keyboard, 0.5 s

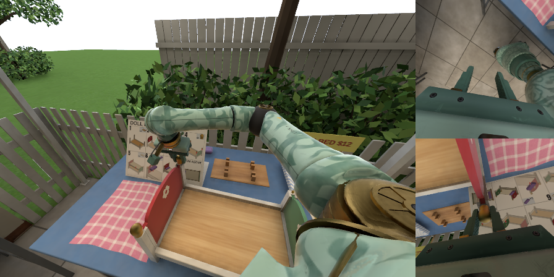R -109 375 397, 7 96 29, -98 1 21, 24. L -430 291 -83, 0 100 -1, 98 0 18, 50. Base. Head -39 35. Camera 1393, 0 57 82, 100 0 0

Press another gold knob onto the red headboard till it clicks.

R> f13 x24
